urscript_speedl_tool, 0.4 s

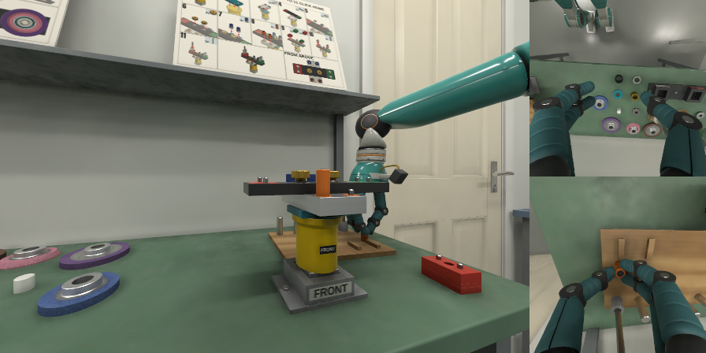R 232 116 405, -8 100 -2, -96 -8 -26, 5, tips 0 -11 146, 12 11 147, -12 11 147. L -268 -75 55, 1 100 1, -96 1 -27, 64, tips 0 41 145, 12 -40 147, -12 -40 147. Base. Head -18 0. Camera 158, 0 0 100, 100 0 0

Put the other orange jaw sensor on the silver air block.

speedl(in_tool([0.002, 0.004, -0.030, 0.00, 0.00, 0.00]), a=5) # right
rq_move(255) # right
set_thumb([0.000, 0.006, -0.004]) # right
set_index([0.000, -0.006, -0.003]) # right
set_middle([0.000, -0.007, -0.004]) # right
speedl(in_tool([0.000, 0.000, 0.000, 0.00, 0.00, 0.00]), a=5) # left
rq_move(126) # left
set_thumb([0.000, 0.000, 0.000]) # left
set_index([0.000, 0.000, 0.000]) # left
set_middle([0.000, 0.000, 0.000]) # left
set_base([0.000, 0.000, 0.000])
set_head([0.00, 0.00])
